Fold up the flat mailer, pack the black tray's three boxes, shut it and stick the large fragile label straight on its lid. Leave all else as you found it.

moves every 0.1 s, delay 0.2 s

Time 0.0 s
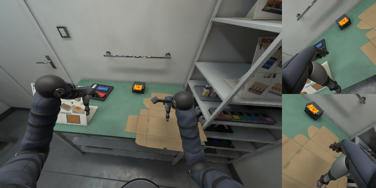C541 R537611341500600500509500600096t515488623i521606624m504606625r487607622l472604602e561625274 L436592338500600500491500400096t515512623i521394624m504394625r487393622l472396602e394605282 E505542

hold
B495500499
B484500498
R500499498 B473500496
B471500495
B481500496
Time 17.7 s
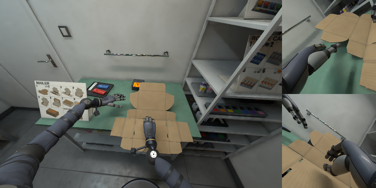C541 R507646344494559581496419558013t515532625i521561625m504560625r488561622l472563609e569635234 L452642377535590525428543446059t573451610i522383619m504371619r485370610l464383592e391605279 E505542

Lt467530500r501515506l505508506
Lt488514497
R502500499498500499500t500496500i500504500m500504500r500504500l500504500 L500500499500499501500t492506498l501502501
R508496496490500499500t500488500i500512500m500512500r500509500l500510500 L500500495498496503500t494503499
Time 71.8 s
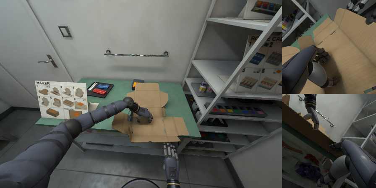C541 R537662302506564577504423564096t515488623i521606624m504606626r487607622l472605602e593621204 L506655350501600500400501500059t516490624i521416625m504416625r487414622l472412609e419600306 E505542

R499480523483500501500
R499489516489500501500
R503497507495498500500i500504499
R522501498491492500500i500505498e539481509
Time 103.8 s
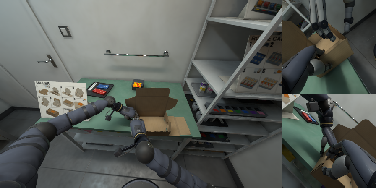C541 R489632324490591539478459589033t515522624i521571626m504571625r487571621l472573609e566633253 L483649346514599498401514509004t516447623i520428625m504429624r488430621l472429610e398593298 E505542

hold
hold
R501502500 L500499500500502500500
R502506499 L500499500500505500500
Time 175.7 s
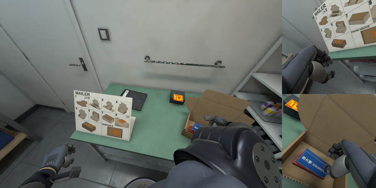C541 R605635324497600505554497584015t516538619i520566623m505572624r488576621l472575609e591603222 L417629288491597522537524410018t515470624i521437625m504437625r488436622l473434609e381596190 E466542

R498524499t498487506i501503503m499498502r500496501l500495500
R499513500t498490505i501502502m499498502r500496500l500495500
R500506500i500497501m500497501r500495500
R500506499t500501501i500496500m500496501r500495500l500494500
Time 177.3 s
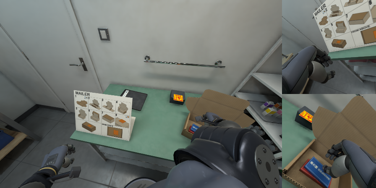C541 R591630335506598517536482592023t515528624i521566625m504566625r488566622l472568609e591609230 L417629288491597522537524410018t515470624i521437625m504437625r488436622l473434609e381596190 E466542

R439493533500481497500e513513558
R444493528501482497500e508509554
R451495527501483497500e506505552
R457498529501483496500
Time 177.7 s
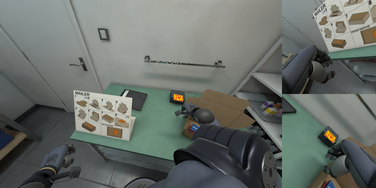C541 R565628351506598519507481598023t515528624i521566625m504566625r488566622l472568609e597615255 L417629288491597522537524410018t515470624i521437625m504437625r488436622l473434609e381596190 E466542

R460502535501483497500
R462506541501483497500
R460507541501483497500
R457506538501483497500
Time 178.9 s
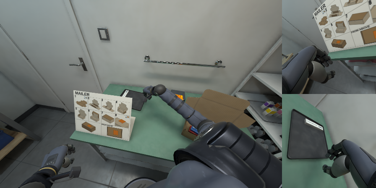C541 R508633397507596527434484573023t515528624i521566625m504566625r488566622l472568609e578610318 L417629288491597522537524410018t515470624i521437625m504437625r488436622l473434609e381596190 E466542

R448509528501483498500
R448510527501482497500
R448511525501482497500
R448511523501483498500
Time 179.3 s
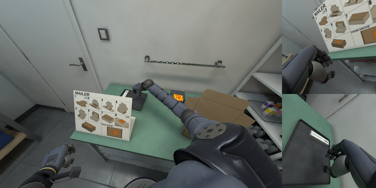C541 R489636408505596529419487557023t515528624i521566625m504566625r488566622l472568609e563607327 L417629288491597522537524410018t515470624i521437625m504437625r488436622l473434609e381596190 E466542

R445513516501483498500
R447514509501484498500
R465509502501490499500
R486503499501496500500
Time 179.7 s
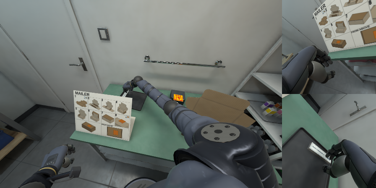C541 R465642418503595531405492532023t515528624i521566625m504566625r488566622l472568609e534597337 L417629288491597522537524410018t515470624i521437625m504437625r488436622l473434609e381596190 E466542

hold
hold
hold
hold
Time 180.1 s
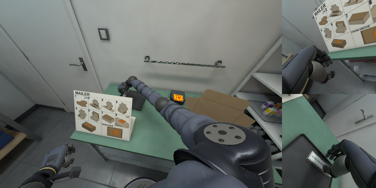C541 R459643419502595532404493526023t515528624i521566625m504566625r488566622l472568609e530596338 L417629288491597522537524410018t515470624i521437625m504437625r488436622l473434609e381596190 E466542

R497501499
hold
R499500500
hold
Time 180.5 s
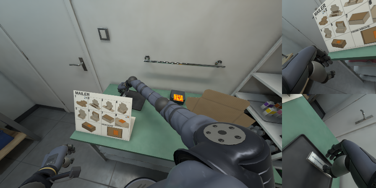C541 R459644419501595532404493526023t515528624i521566625m504566625r488566622l472568609e530596337 L417629288491597522537524410018t515470624i521437625m504437625r488436622l473434609e381596190 E466542

R499500500
hold
R500502500t500492500i500508500m500508500r500508500l500508500
R500506500
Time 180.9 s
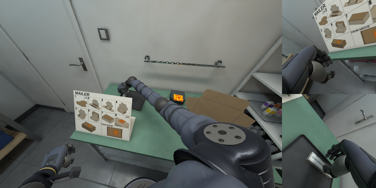C541 R458644419501595532404493526023t515528624i521566625m504566625r488566622l472568609e530596337 L417629288491597522537524410018t515470624i521437625m504437625r488436622l473434609e381596190 E466542

R499509499500501500500r500507500
R500510499
R500510500
R500509500
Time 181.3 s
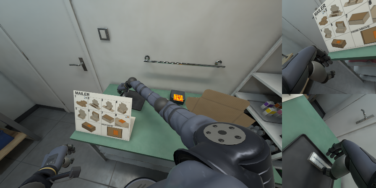C541 R458646419502595532404493526038t515520624i521573625m504574625r488574622l472576610e529597337 L417629288491597522537524410018t515470624i521437625m504437625r488436622l473434609e381596190 E466542

R500511500
R500515500
R500514500
R500507500
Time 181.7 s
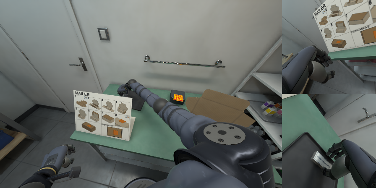C541 R458651419502595532404493527039t515520624i521574625m504574625r488574622l472576609e527597336 L417629288491597522537524410018t515470624i521437625m504437625r488436622l473434609e381596190 E466542

hold
hold
hold
hold
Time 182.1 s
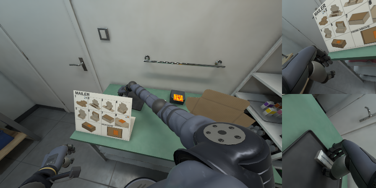C541 R458654419502595532404493527039t515520624i521574625m504574625r488574622l472576609e526597336 L417629288491597522537524410018t515470624i521437625m504437625r488436622l473434609e381596190 E466542

R502500500
hold
hold
hold
Rt500505500i500495500m500495500r500495500l500496500
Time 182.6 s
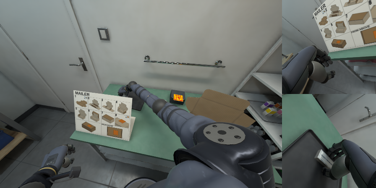C541 R458654419502595532404493527039t515520624i521574625m504574625r488574622l472576609e526598336 L417629288491597522537524410018t515470624i521437625m504437625r488436622l473434609e381596190 E466542

hold
Ri500495500r500495500l500496500
Rt500504500i500495500m500495500r500495500l500495500
Ri500495500r500495500l500495500
Rt500499500i500499500m500495500r500495500l500495500
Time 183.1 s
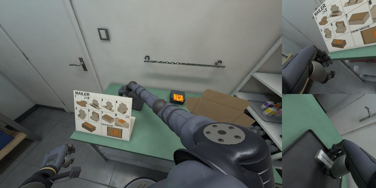C541 R459654419502595532404493527029t515525624i521569625m504569625r488569622l472572609e527598336 L417629288491597522537524410018t515470624i521437625m504437625r488436622l473434609e381596190 E466542

R500494500t500502500i500498500m501500500r500496500l500495500
R500480500t501511497i499495498m500499499r500497500
R505470500500501500500t501520495i499490497m500498498
R515471498500505500500t502520494m500496498
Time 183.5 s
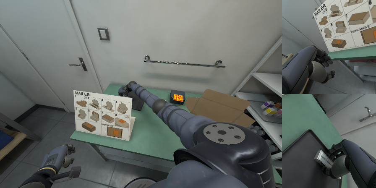C541 R458653419502595532404493527028t515523624i521567626m504566626r488564622l472567610e527598336 L417629288491597522537524410018t515470624i521437625m504437625r488436622l473434609e381596190 E466542

R528477495501509500500t502518495i500487497m500495499r500499500l500499500
R541482491501514501500i500486496
R548486485501516501500t502516496l500499500
R548488480501517501500
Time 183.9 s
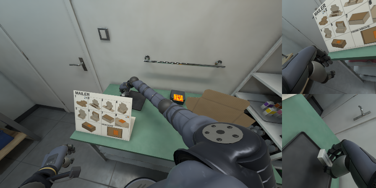C541 R467640417505594533407492536023t515529623i521568626m504566625r488562622l472564609e543602335 L417629288491597522537524410018t515470624i521437625m504437625r488436622l473434609e381596190 E466542

R545490477501517500500
R544491475501516500500
R545492474501516500500
R546494473501517500500e536508477
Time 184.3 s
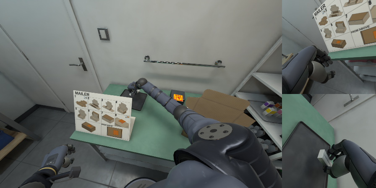C541 R488635408512594533419490558023t515528624i522567626m504566625r488561622l472563609e564607328 L417629288491597522537524410018t515470624i521437625m504437625r488436622l473434609e381596190 E466542

R539495477500514500500
R521498488500508500500
hold
R499501501499500499500t503517495
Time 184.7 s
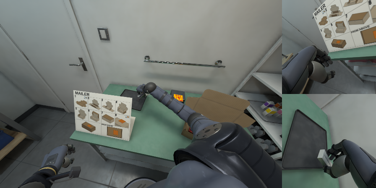C541 R504633399517593531432488572023t515528624i522567626m504566625r488561622l472563609e575609321 L417629288491597522537524410018t515470624i521437625m504437625r488436622l473434609e381596190 E466542

hold
hold
R521496485500508498500
R541491471500516496500
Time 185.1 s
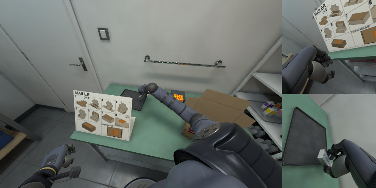C541 R505633398518593531433489574023t515528624i522567626m504565625r488561622l472563609e576609320 L417629288491597522537524410018t515470624i521437625m504437625r488436622l473434609e381596190 E466542

R549489465501520495500
R548489464501520495500
R547490464500520495500
R546491464499520494500
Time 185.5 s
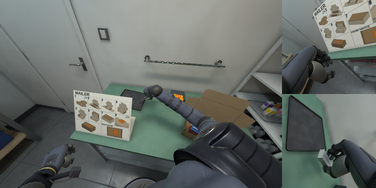C541 R522629386529592526451491587023t515528624i522567626m504565625r488561622l472563609e588608312 L417629288491597522537524410018t515470624i521437625m504437625r488436622l473434609e381596191 E466542

R545492463499520494500
R544492460500520494500
R542493456500520494500
R539494455500520494500
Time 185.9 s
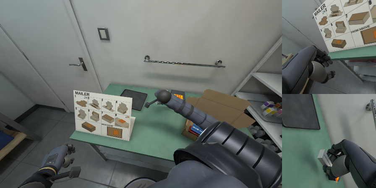C541 R542625370542590516477493597023t515528624i522567626m504565625r488561622l472563609e597606302 L417629288491597522537524410018t515470624i521437625m504437625r488436622l473434609e381596190 E466542

R539498461500520494500
R541502468499520494500
R550507472499521494500
R559510472500522494500e518492454
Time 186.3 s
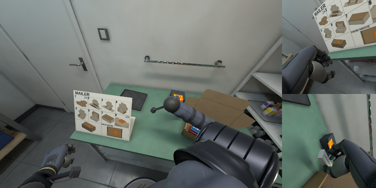C541 R557623354550586505502493600023t515528624i522567626m504565625r488561622l472563609e602606293 L417629288491597522537524410018t515470624i521437625m504437625r488436622l473434609e381596190 E466542

R562510468501522494500e517490447
R559510465500521494500e512491447
R543513471499517496500t504517495e505495460
R525517480498512497500
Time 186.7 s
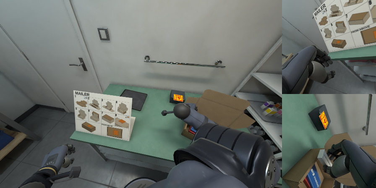C541 R581626341555583489532491594023t515528624i522567626m504565625r488561622l472563609e609603274 L417629288491597522537524410018t515470624i521437625m504437625r488436622l473434609e381596190 E466542

R511528490497507499500
R503537497497504500500
R500533500
R500524500
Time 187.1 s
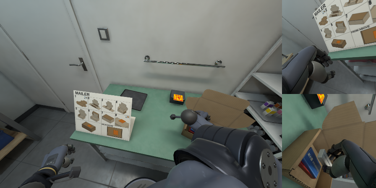C541 R594634331555580476549492587023t516528624i522567626m504565625r488561622l472563609e609603262 L417629288491597522537524410018t515470624i521437625m504437625r488436622l473434609e381596190 E466542

R500512499
R500504499
hold
hold
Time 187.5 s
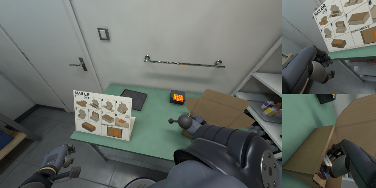C541 R594645331555580474550493586023t516528624i522567626m504565625r488561622l472563609e607606260 L417629288491597522537524410018t515470624i521437625m504437625r488436622l473434609e381596190 E466542

Rt501513496i499489497m500498499 Lt500501500i500498500m500498500r500498500l500498500
Rt500504499i499496499m500499500
Rt500499500i500501500m500501500r500501500l500501500
Rt500498500i500502500m500502500r500503500l500503500
Rt500497500i500503500m500504500r500504500l500504500
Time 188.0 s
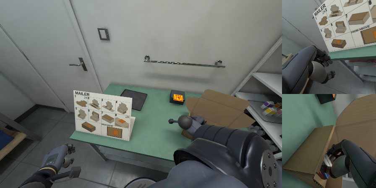C541 R594645331555580475550493586024t516527624i522568626m504565625r488561622l472563609e607606260 L417629288491597522537524410020t515471624i521435625m504436625r488435622l473433609e381596190 E466542

Rt500496500i500504500m500505500r500505500l500505500
Rt500494500i500505500m500507500r500510500l500510500
Rr500509500l500510500
Rt499497500r500507500l500507500
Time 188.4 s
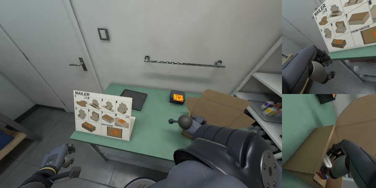C541 R594645331554580475550493586034t516523624i522573626m504570625r488568622l472570610e607606260 L417629288491597522537524410021t515471624i521435625m504435625r488434622l473433609e381596190 E466542

hold
R500497500500499501500 L503499501500502500500
R499482500500498502500e506492500 L516495505499512500500
R498466501502497504500e508489499 L530490510499522500500
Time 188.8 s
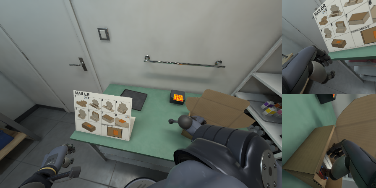C541 R594645331554580475550493586039t515520624i522575626m504574625r488575622l472577610e607605260 L418629288491597522536524410021t515471624i521435625m504435625r488434622l473433609e381596191 E466542

R496463510504492509500 L537487511499527500500
R491468521506487514500 L539485510498528499500
R479473531507486515500 L541482507498528499500
R467477536507486515500e498507527 L539482505499526499500
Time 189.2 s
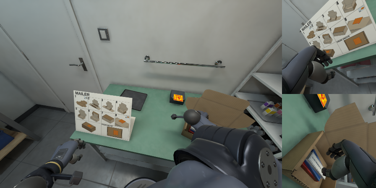C541 R592633334548586483543494590039t515519624i522575626m504574625r488575622l472577610e609602259 L430625292498597522506522403021t515471624i521435625m504435625r488434622l473433609e379595195 E466542

R459482535506486514500e496508532 L524489503499516500500
R454486530506487514500e494510529 L508496501500506500500
R450489524507487515500e490510525
R446492520507487515500e489511523 L499500498500500499500
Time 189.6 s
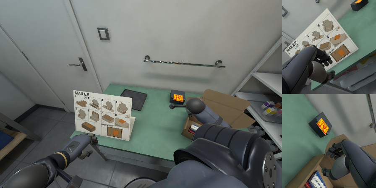C541 R576624349530596499524493597039t515519624i522575626m504574625r488575622l472577610e608604267 L443619293504598520477520405021t515471624i521435625m504435625r488434622l473433609e377593205 E466542

R441496516507486515500e487512521
R441500512507487514500e486513517 L500500501
R462501506504492510500
R486501502
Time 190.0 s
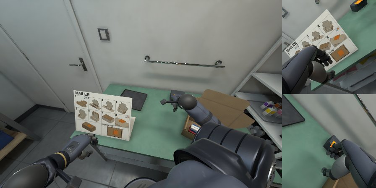C541 R551621358507599513507486599039t515519624i522575626m504574625r488575622l472577610e604609279 L443619293505598520477521405021t515471624i521435625m504435625r488434622l473433609e377592205 E466542

hold
hold
hold
hold
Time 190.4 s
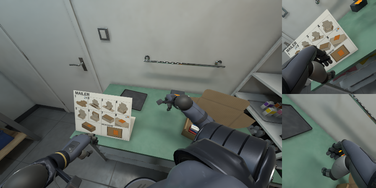C541 R545621359501599516503484599039t515519624i522575626m504574625r488575622l472577610e601611282 L443618293505598520477521405021t515471624i521435625m504435625r488434622l473433609e377592206 E466542

hold
L499500500
hold
hold
hold
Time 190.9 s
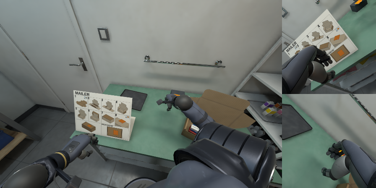C541 R545621359500599516503484599039t515519624i522575626m504574625r488575622l472577610e601611281 L443619293505598520477521405021t515471624i521435625m504435625r488434622l473433609e377592205 E466542

Le503506499
Le511518497
Le518528495
Le522532495
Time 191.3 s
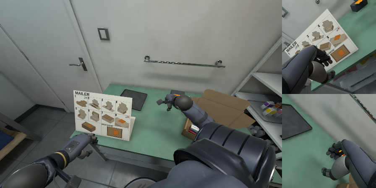C541 R545621359500599515503485599039t515519624i522575626m504574625r488575622l472577610e601611281 L443618293505598520477521405021t515471624i521435625m504435625r488434622l473433609e378593205 E466542

Le525533496
Le529533497
Le532533498
Le535532499
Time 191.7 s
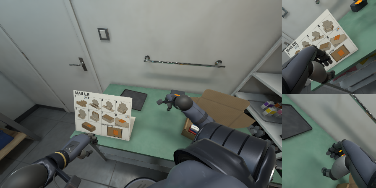C541 R545621359500599515503485599039t515519624i522575626m504574625r488575622l472577610e601611281 L443618293505598520477521405021t515471624i521435625m504435625r488434622l473433609e387606203 E466542

Le538531501
Le541529503
Le535522504
hold
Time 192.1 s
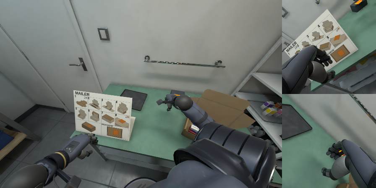C541 R545621359501599516503484599039t515519624i522575626m504574625r488575622l472577610e601611281 L443619293506598520477521405021t515471624i521435625m504435625r488434622l473433609e406623203 E466542

hold
hold
hold
B500500494
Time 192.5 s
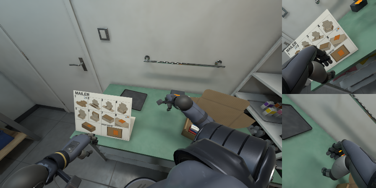C541 R545621359500599515503485599039t515519624i522575626m504574625r488575622l472577610e601611281 L443619293505598520477521405021t515471624i521435625m504435625r488434622l473433609e410626203 E466542

B500500485
B500500475
R501500499 L501500500 B500500466
B500500456
